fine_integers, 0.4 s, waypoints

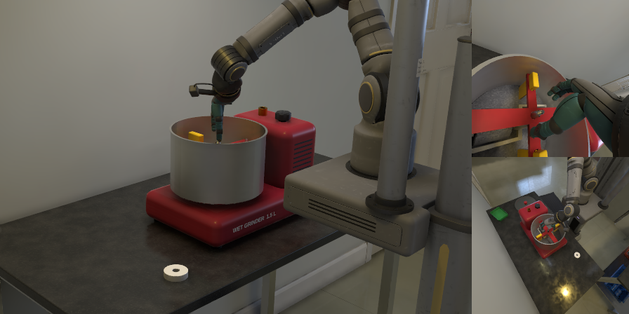R 457 96 236, 0 0 -100, 75 -66 0, 66, tips 13 0 105, 20 78 105, 5 78 105. Base. Camera -670 1234 731, 65 -69 -33, -72 -69 4
45749,9625,23606,-28584,-12998,61,6576,1258,-21,10461,2047,7796,10537,491,7834,10509,0,0,0

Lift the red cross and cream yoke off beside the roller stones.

45664,9647,17735,-28652,-13014,-33,6585,1299,48,10449,2043,7817,10535,487,7854,10509,-2,1,-2
